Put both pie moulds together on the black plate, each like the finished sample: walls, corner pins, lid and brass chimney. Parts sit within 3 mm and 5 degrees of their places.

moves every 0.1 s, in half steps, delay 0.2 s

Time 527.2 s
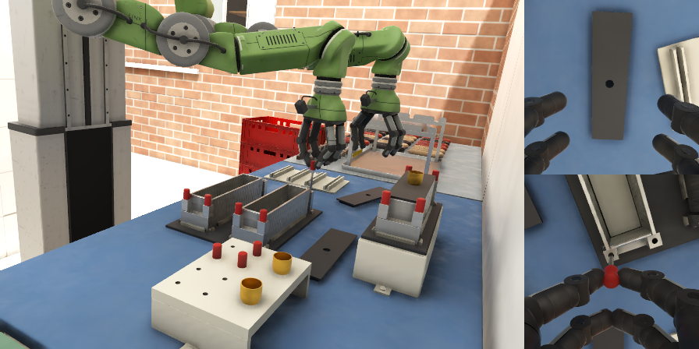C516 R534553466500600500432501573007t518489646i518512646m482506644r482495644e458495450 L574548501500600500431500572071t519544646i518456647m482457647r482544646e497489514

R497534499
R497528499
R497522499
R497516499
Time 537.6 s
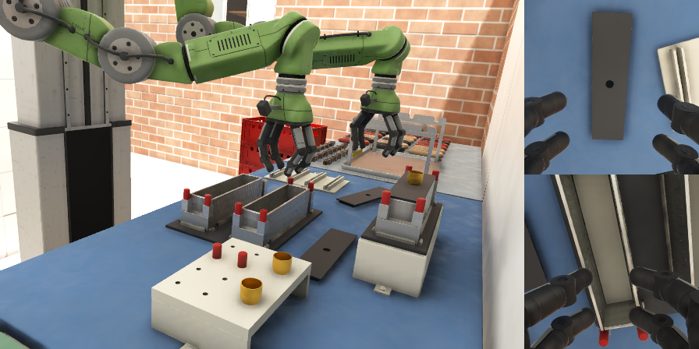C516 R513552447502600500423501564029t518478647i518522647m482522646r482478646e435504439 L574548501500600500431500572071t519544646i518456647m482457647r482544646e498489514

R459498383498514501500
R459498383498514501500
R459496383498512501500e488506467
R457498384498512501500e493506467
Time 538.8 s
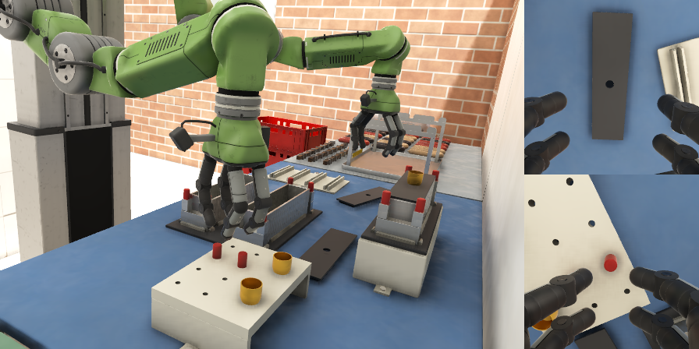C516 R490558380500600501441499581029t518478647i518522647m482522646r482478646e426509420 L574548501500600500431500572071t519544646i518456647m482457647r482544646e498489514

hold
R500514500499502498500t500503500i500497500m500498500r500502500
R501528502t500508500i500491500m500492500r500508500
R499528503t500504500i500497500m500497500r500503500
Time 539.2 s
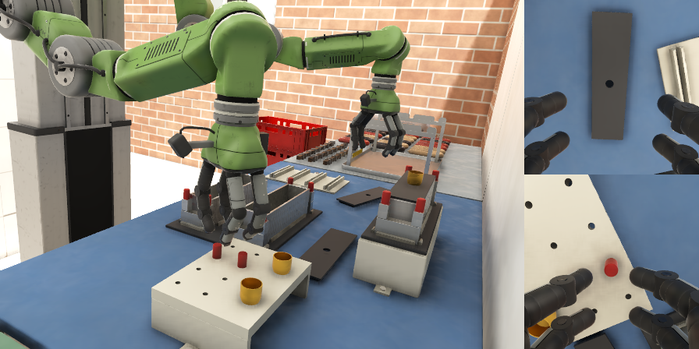C516 R490559380500600500441500581029t518478647i518522647m482522646r482478646e425509420 L574548501500600500431500572071t519544646i518456647m482457647r482544646e498489514

R498520501t500505499i500492498m500493498r500507498
R497510499t500502500i500497500m500498500r500502500
Rt500504500i500496500m500496500r500504500
Rt500504501i500497501r500502501
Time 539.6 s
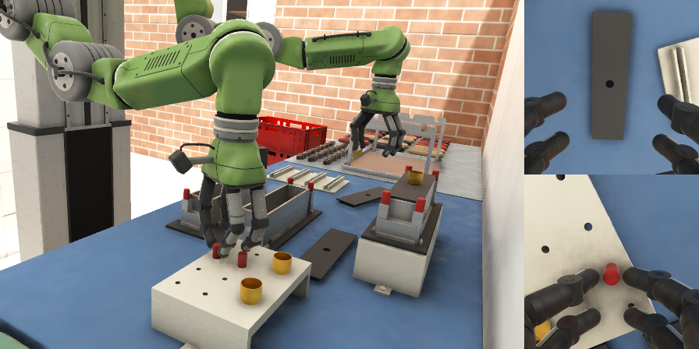C516 R490564380500600500441500581017t518484646i518516646m482517646r482483646e425511421 L574548501500600500431500572071t519544646i518456647m482457647r482544646e498489514

Ri500497500m500496500r500504500
R498500501t500502499i500495498m500497499r500503499
Rt500507496i500488495m500491496r500510496
Rt500512494i500482491m500485493r500515493
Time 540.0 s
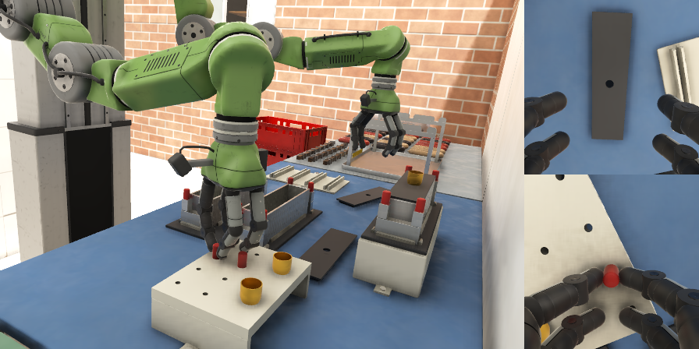C516 R490565380500600500441501581011t518487647i518513647m482513646r482487646e425512421 L574548501500600500431500572071t519544646i518456647m482457647r482544646e498489514

Rt500513494i500482491m500486493r500514493
R498494501t500514494i500481491m500488495r500511495
R498472501r500511495
R497448502
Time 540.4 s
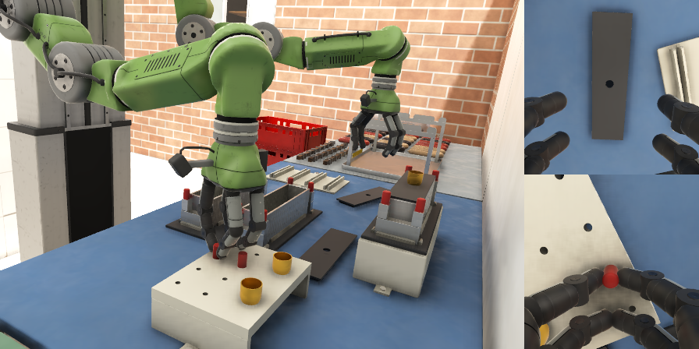C516 R490565380500600500441501581008t518488646i518511646m482506643r482494643e425512421 L574548501500600500431500572071t519544646i518456647m482457647r482544646e498489514

R498428504
R499420510
R505434541
R510454575501498502500
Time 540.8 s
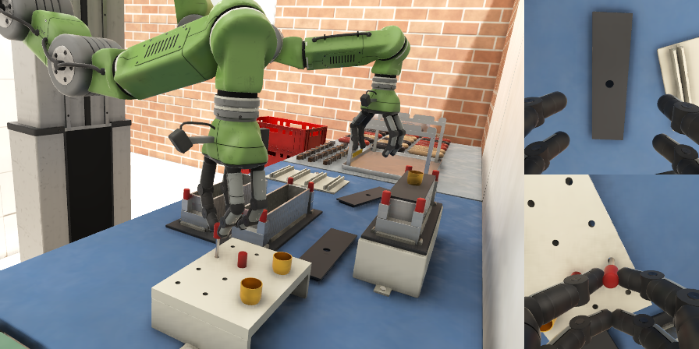C516 R490557381501600499441501581007t518488646i518511646m482505643r482494643e425508421 L574548501500600500431500572071t519544646i518456647m482457647r482544646e498489514

R514474602501496502500e495488532
R518484616501496502500e496496537
R519490623501496502500
R518494621503496501500
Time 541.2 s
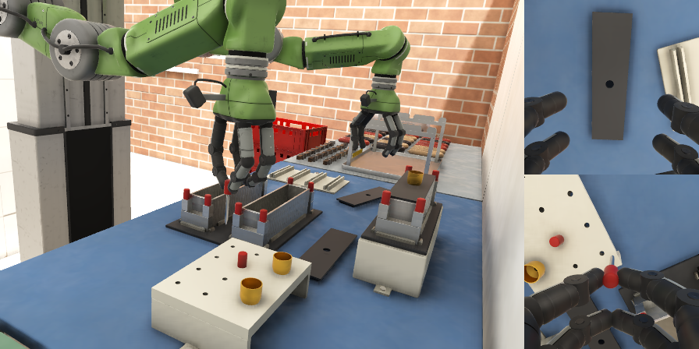C516 R493544395500600499440501580007t518488646i518511646m482505643r482494643e424503426 L574548501500600500431500572071t519544646i518456647m482457647r482544646e498489514

R516496622503496501500
R516496622503494501500
R518496621502494499500
R518494621502496499500
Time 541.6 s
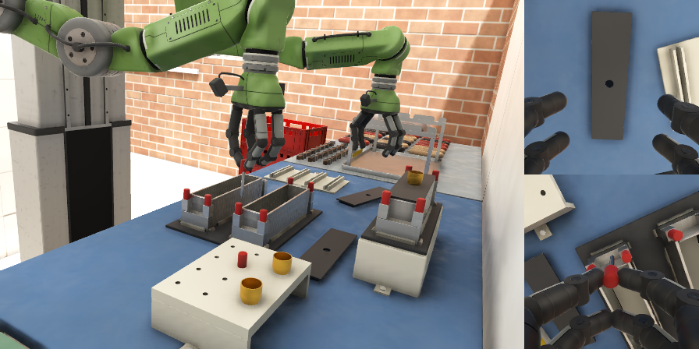C516 R497543422500600499438501578007t518488646i518511646m482505643r482494643e424501433 L574548502500600500431500572071t519544646i518456647m482457647r482544646e498489514

R517494624503496501500
R517494624503496501500
R516498622502496499500
R517502619502496499500
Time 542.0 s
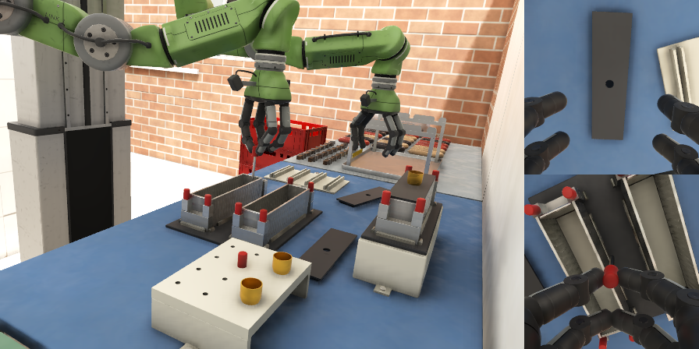C516 R502542448500600499435501576007t518488646i518511646m482505643r482494643e427498440 L574548501500600500431500572071t519544646i518456647m482457647r482544646e498489514

R516510608503496498500
R513522592503496498500
R506536554
R500540521
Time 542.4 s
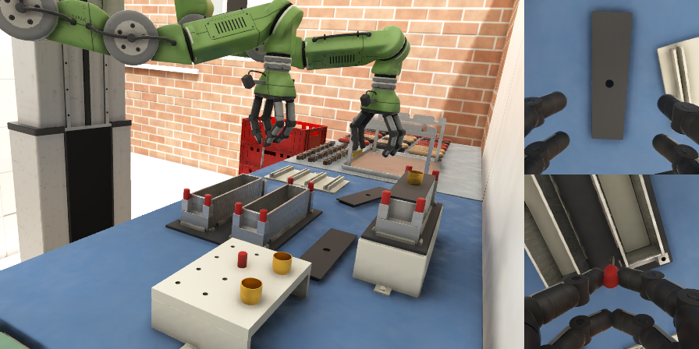C516 R505542471499600499433501574007t518488646i518511646m482505643r482494643e434496450 L574548502500600500431500572071t519544646i518456647m482457647r482544646e498489514

R498528504502500499500
Re503514501 Le503498501
hold
hold
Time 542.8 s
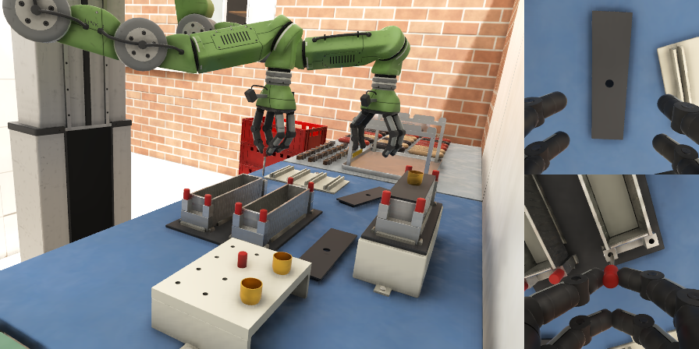C516 R507550481499600499432500573007t518488646i518511646m482505643r482494643e436498453 L574548502500600500431500572071t519544646i518456647m482457647r482544646e498489514

hold
hold
R499502498
R501506497502498499500
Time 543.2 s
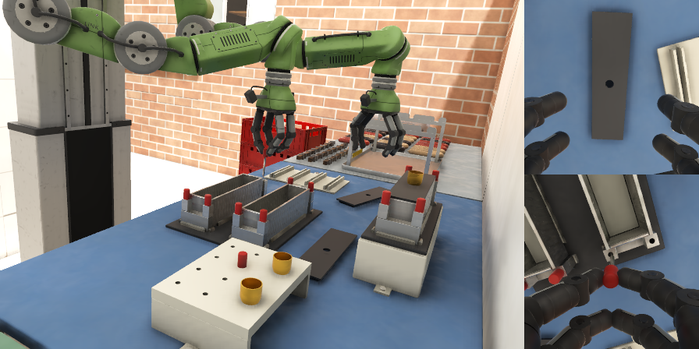C516 R507550481500600500432500573007t518488646i518511646m482505643r482494643e436499453 L574548501500600500431500572071t519544646i518456647m482457647r482544646e498489514

R498510497
R496516498499500498500
R497526499
R498532501
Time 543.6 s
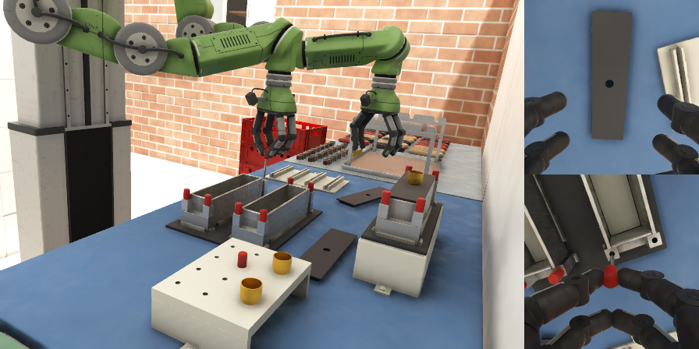C516 R508551481500600500431500573007t518488646i518511646m482505643r482494643e436500452 L574548502500600500431500572071t519544646i518456647m482457647r482544646e498489514

R497536499
R497536499
R497530499
R497522499
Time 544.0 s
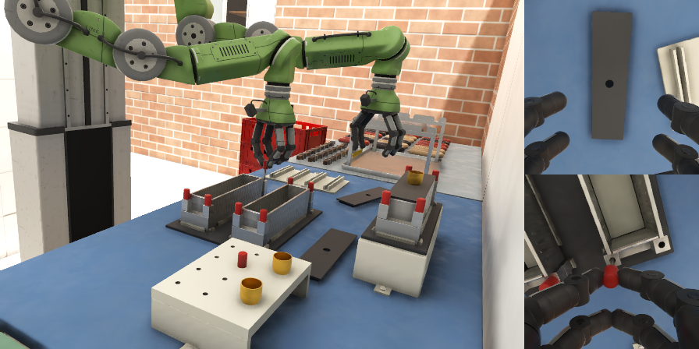C516 R508557481500600500432500573007t518488646i518511646m482505643r482494643e436503452 L574548502500600500431500572071t519544646i518456647m482457647r482544646e498489514

R495516499
R496510500
R497504499
hold
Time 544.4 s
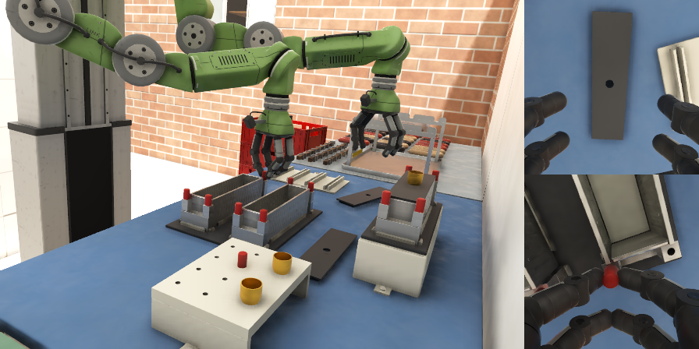C516 R508564481500600500432500573007t518488646i518511646m482505643r482494643e436505452 L574548502500600500431500572071t519544646i518456647m482457647r482544646e498489514

hold
Rt500507497i500491496m500494497r500506497
Rt500499500i500499500m500499500r500501500
Ri500501500m500501500r500499500
Rt500498500i500501500m500502500r500498500
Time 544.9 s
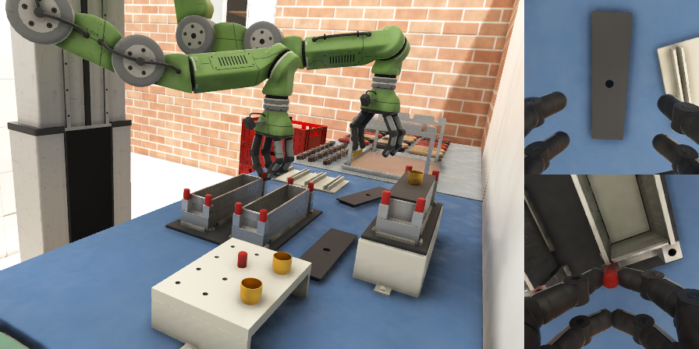C516 R508565481500600500432501573008t518488646i518512646m482505643r482494643e436505452 L574548502500600500431500572071t519544646i518456647m482457647r482544646e498489514

Rt500498500i500502500m500502500r500498500
R497494499t500497500i500502500m500503500r500498500
R497474499t500492500i500508500m500511501r500490501
R495456496m500512502r500488502
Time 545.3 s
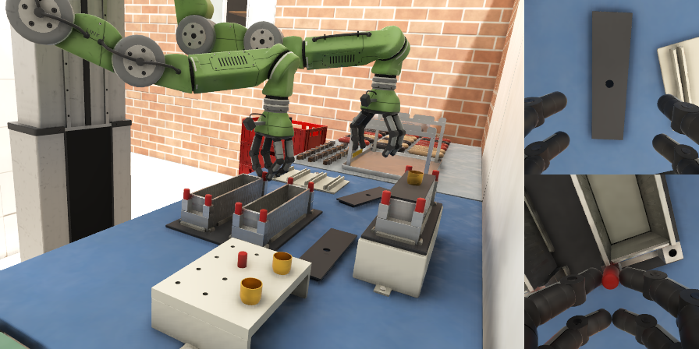C516 R508565481500600500432501573013t518485646i518514646m482508644r482491644e435505452 L574548502500600500431500572071t519544646i518456647m482457647r482544646e498489514

R494450478500498500500m500510502
R492454454501494502500m500506501r500494501
R490466423501492502500i500502500m500503501r500497501
R490478398500490500500m500502501r500498501
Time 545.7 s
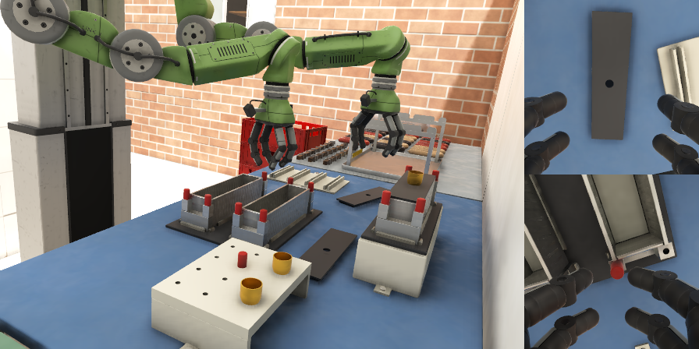C516 R507557479501600500431501572027t518478646i518521646m482519645r482481645e435503451 L574548502500600500431500572071t519544646i518456647m482457647r482544646e498489514

R489488387498488501500
R487494383498486501500r500499500
R487496383498488501500
R486496386498488501500
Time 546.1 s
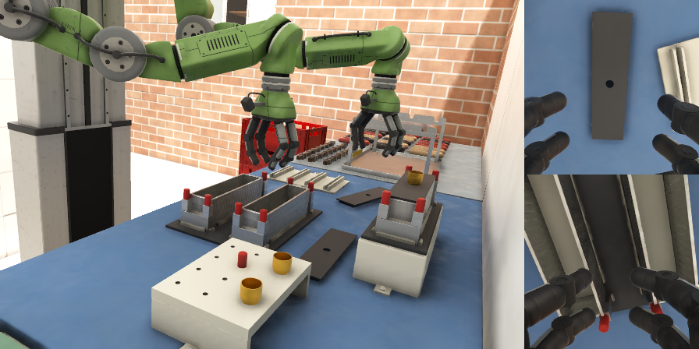C516 R505552459501600501426500567029t518478646i518523646m482522647r482478647e430503444 L574548501500600500431500572071t519544646i518456647m482457647r482544646e498489514

R488496385498486501500
R488498385498488501500
R487496383497488499500
R487496383497488499500
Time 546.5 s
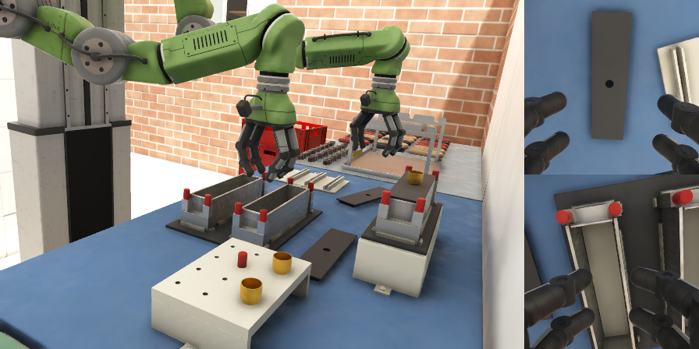C516 R503551430500600501419499558029t518478646i518523646m482522647r482478646e427505436 L574548502500600500431500572071t519544646i518456647m482457647r482544646e498489514

R485496384498488501500
R488496385498488501500
R488498385499488498500
R486502386497488499500
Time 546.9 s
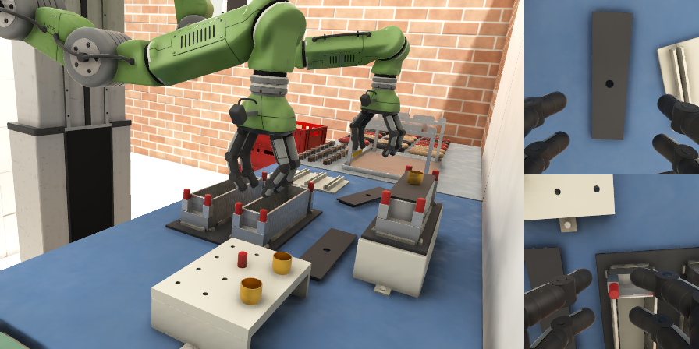C516 R500551408500600500414499552029t518478646i518523646m482522647r482478646e428505429 L574548501500600500431500572071t519544646i518456647m482457647r482544646e498489514

R487512397497488499500
R490522414497490499500
R493532447497494499500
R497536479
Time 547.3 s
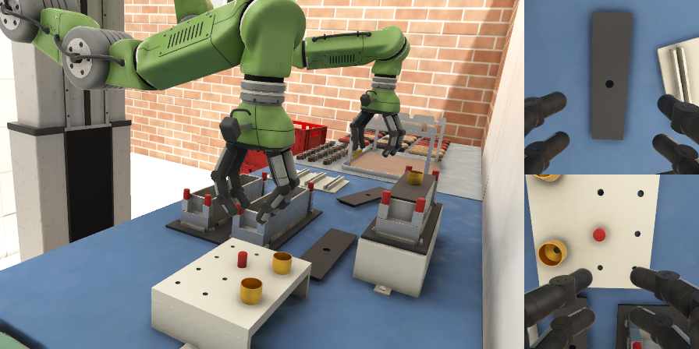C516 R498553382500600501409499542029t518478646i518523646m482522647r482478646e431506419 L574548501500600500431500572071t519544646i518456647m482457647r482544646e498489514

R498524497
R498506501
hold
hold
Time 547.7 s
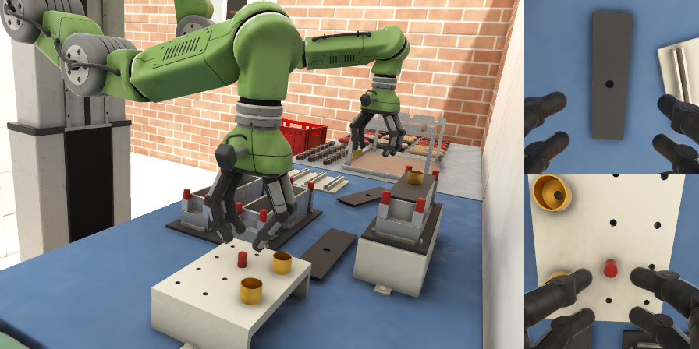C516 R497559376500600500409500541029t518478646i518523646m482522647r482478646e432508416 L574548501500600500431500572071t519544646i518456647m482457647r482544646e497489514

R498514501t500502500i500498500m500497500r500502500
R499528503t500508500i500493500m500491500r500508500
R499530503t500511500i500489500m500489500r500511500
R498522501t500504500i500490500m500495500r500506500
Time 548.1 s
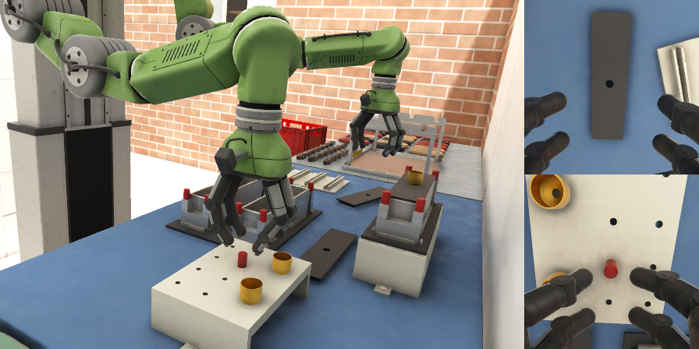C516 R497561377500600500409500541027t518479646i518522646m482521647r482479646e432509417 L574548501500600500431500572071t519544646i518456647m482457647r482544646e498489514

R497512499t500505500i500496500m500495500r500505500
Rt500502499i500498499m500497499r500503499
Rt500507497i500492496m500489495r500510496
R498498501t500511495i500483492m500484492r500516492
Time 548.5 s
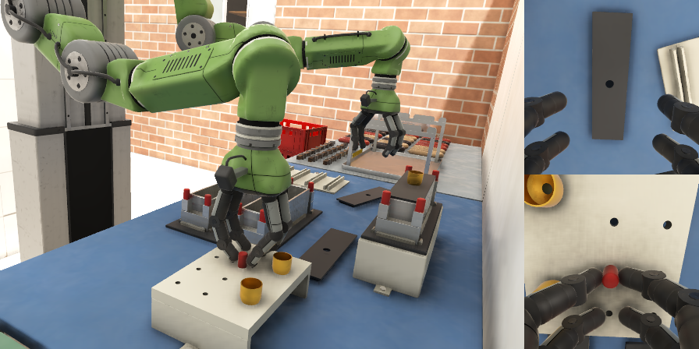C516 R498565377500600500409500541011t518487647i518513647m482512647r482487646e432511417 L574548501500600500431500572071t519544646i518456647m482457647r482544646e498489514

Rt500512495i500481492m500484492r500516493
Rt500512495i500482492
hold
Rr500512494
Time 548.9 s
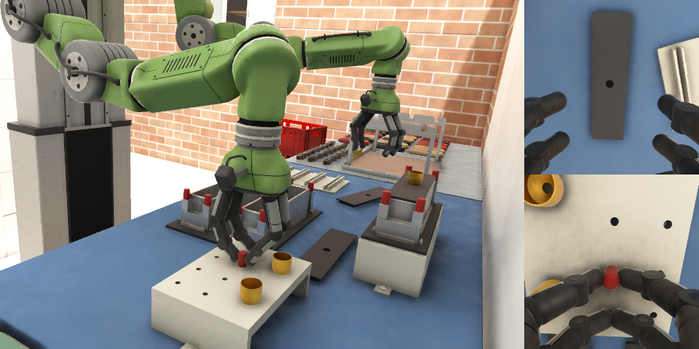C516 R498565377500600499409500541008t518488646i518512645m482505643r482494644e432511417 L574548501500600500431500572071t519544646i518456647m482457647r482544646e498489514

R497494499
R497474499
R497450502
R498430504
R499422510e511476496 Le503498498
R496434537503502501500
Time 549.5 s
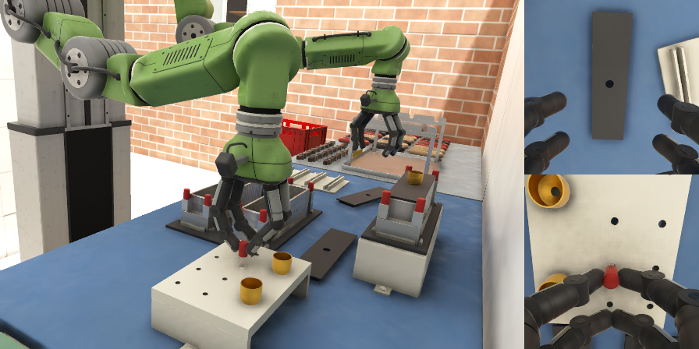C516 R498561377500600499409500541008t518488646i518512645m482505643r482494644e432509417 L574548501500600500431500572071t519544646i518456647m482457647r482544646e498489514

R496454569
R496472599501504502500
R495484616500506500500
R493490621
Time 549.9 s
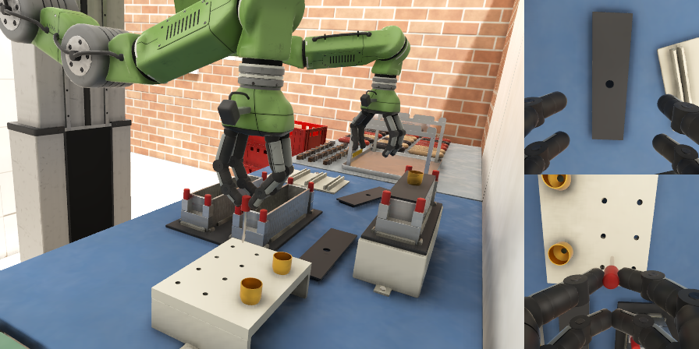C516 R497546385501600500409501542008t518488646i518512645m482505643r482494644e431504420 L574548501500600500431500572071t519544646i518456647m482457647r482544646e498488514

R495494620503504501500
R497496619503506501500
R495498620503506501500
R495498620503506501500
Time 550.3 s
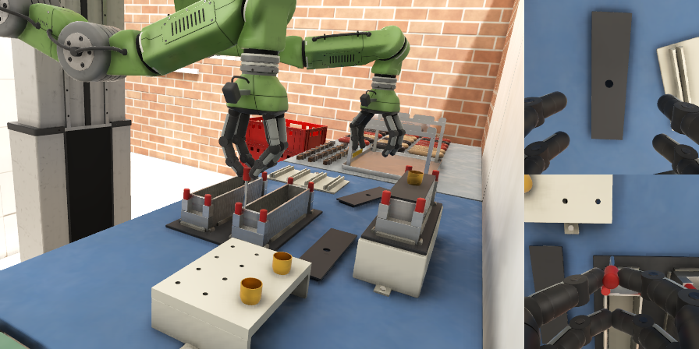C516 R497543410501600499411501545008t518488646i518512645m482505643r482494644e425503430 L574548502500600500431500572071t519544646i518456647m482457647r482544646e498488514

R495496620503506501500
R494496623503504501500
R493496621503504501500
R494494619503506501500
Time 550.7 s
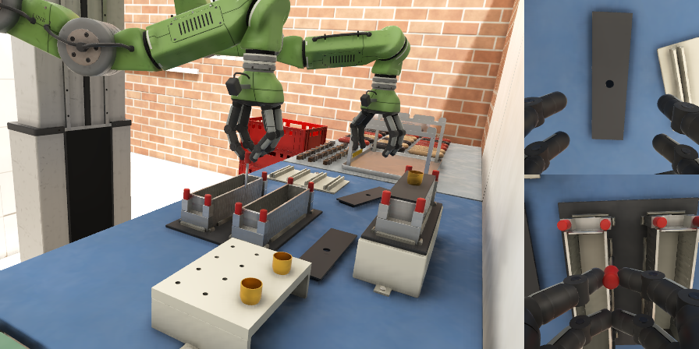C516 R496543433501600499413501549008t518488646i518512645m482505643r482494644e421501437 L574548501500600500431500572071t519544646i518456647m482457647r482544646e498488514

R495496620503506501500
R493498621503504501500
R493502617503504501500
R493512605502504499500
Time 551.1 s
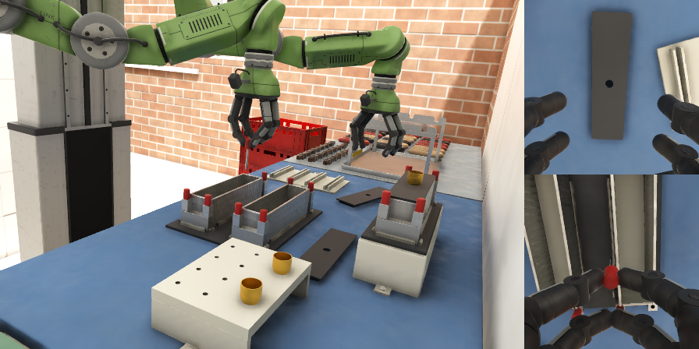C516 R496542462500600499415501553008t518488646i518512645m482505643r482494644e423498444 L574548502500600500431500572071t519544646i518456647m482457647r482544646e498488514

R495524588503504498500
R496536553
R496542521502502499500
R498528504
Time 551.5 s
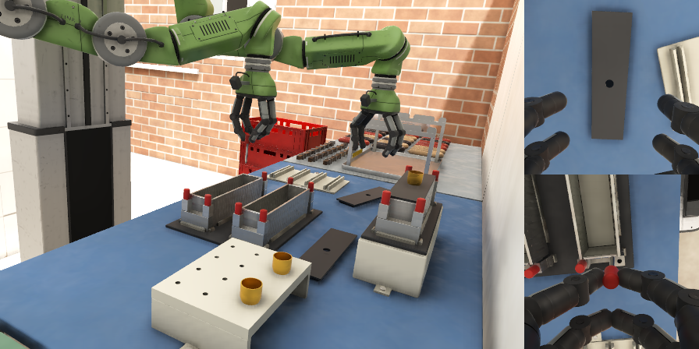C516 R495544485500600500416500555008t518488646i518512645m482505643r482494644e427497451 L574548502500600500431500572071t519544646i518456647m482457647r482544646e498488514

hold
hold
hold
R497502499
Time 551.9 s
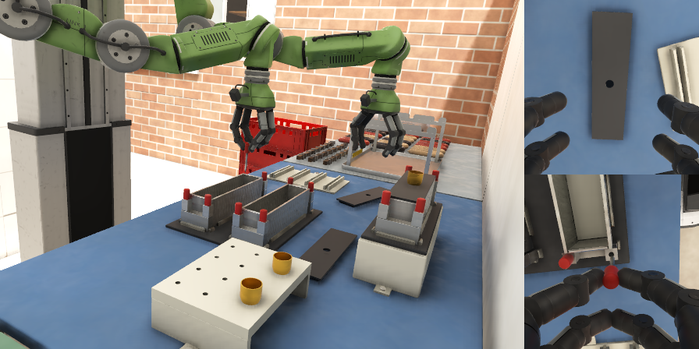C516 R495550488500600500417500556008t518488646i518512645m482505643r482494644e427499452 L574548501500600500431500572071t519544646i518456647m482457647r482544646e498488514

R498506501
R497512499
R497516499
R497524499
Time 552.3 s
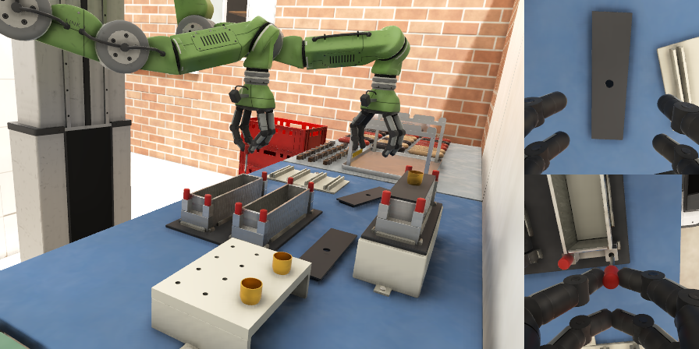C516 R495551488500600500417500556008t518488646i518512645m482505643r482494644e427500452 L574548502500600500431500572071t519544646i518456647m482457647r482544646e498488514

R497532499
R497536499
R497536499
R497530499
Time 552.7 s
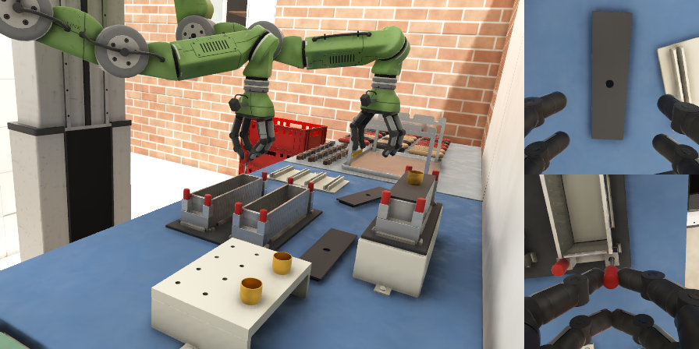C516 R495557488500600500417500556008t518488646i518512645m482505643r482494644e427502452 L574548501500600500431500572071t519544646i518456647m482457647r482544646e498488514

R497522499
R497514499
R497510499
R497506499
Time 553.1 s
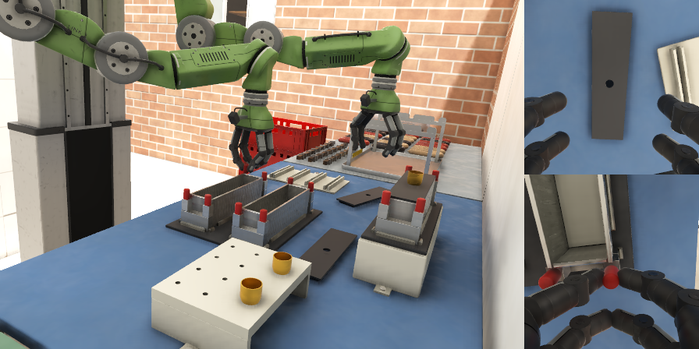C516 R495563488500600500417500556008t518488646i518512645m482505643r482494644e427505452 L574548502500600500431500572071t519544646i518456647m482457647r482544646e498488514

hold
hold
R497500499t500506497i500491497m500494497r500506497 L497522499
R497498499t500501500i500499500m500499500r500501500 L499550498
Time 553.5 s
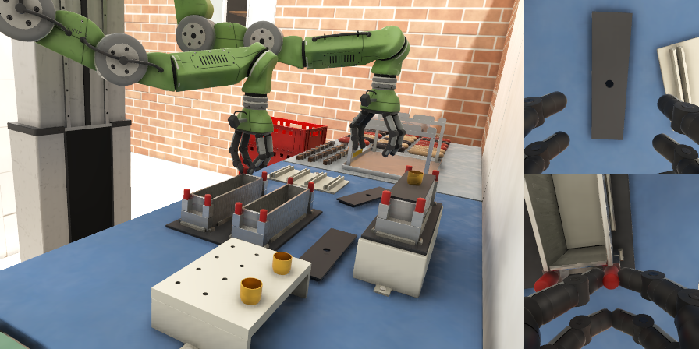C516 R495565488500600500417500556008t518488646i518512645m482505643r482494644e427506452 L574548502500600500431500572071t519544646i518456647m482457647r482544646e498488514

Rt500499500i500501500m500501500r500499500 L499578498
Rt500499500i500501500m500501500r500499500 L499592498500502500500
Rt500498500i500502500m500502500r500498500 L498582497
R497494499t500497500i500502500m500503500r500497500 L498558497
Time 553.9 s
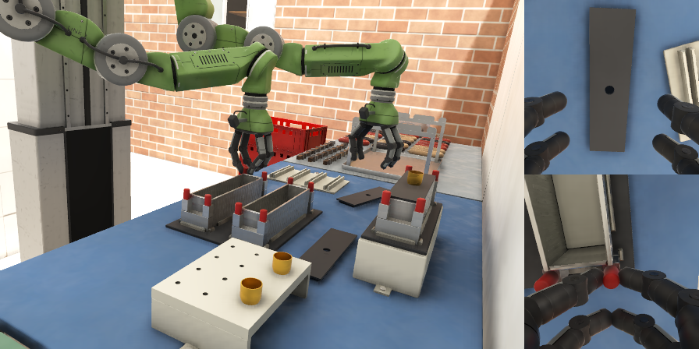C516 R495565488500600500417500556010t518487646i518513646m482507644r482493644e427505452 L574558501500600500431500572071t519544646i518456647m482457647r482544646e498492514

R496474500t500491500i500509500m500512501r500489501 L497528499
R495452496t500486500i500514500m500518502r500482502
R498448471500504500500m500517502r500483502 L497498499
R501454444498508501500
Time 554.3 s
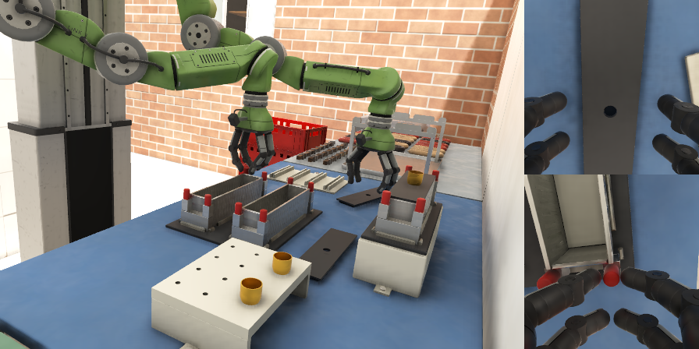C516 R495562488501600500417500556018t518483646i518517646m482511644r482489644e426505452 L575572501499600500432500573071t519544646i518456647m482457647r482544646e499497514

R502466411499514503500m500506501
R505478387501516502500
R505490375500518500500
R504494373498520501500r500499500
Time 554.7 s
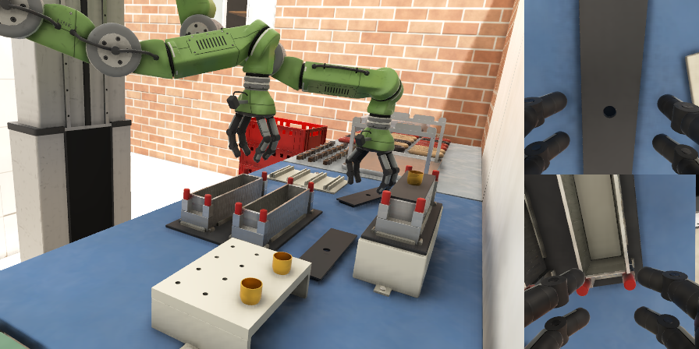C516 R496553477500600500420500561041t518471646i518528646m482527646r482473646e425501448 L575572501500600500432500573071t519544646i518456647m482457647r482544646e499497514

R504496373498520501500
R505496375497518499500
R505496375497518499500
R504496373498520501500
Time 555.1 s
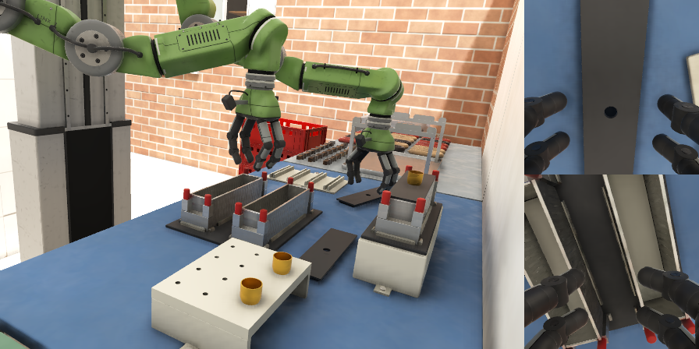C516 R497551449500600501430499571042t518471646i518529646m482528647r482472646e421501440 L575572501500600500432500573071t519544646i518456647m482457647r482544646e499497514

R504496373498520501500
R504496373497518499500
R504496373497518499500
R505496375497520499500
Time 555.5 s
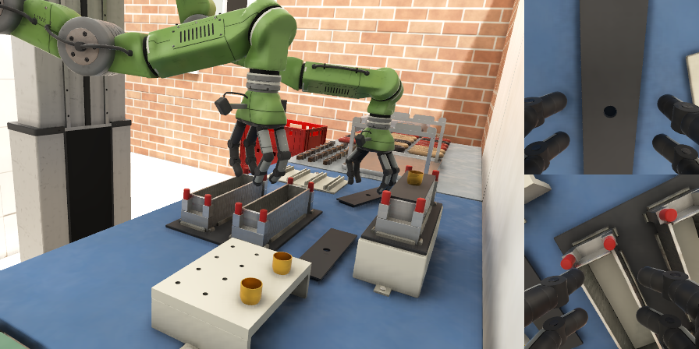C516 R499550422500600501441499581042t518471646i518529646m482528647r482471646e423501433 L575572501500600500432500573071t519544646i518456647m482457647r482544646e499497514

R505494375497520499500
R504494373497518499500
R506494373497518499500
R506496373497520499500
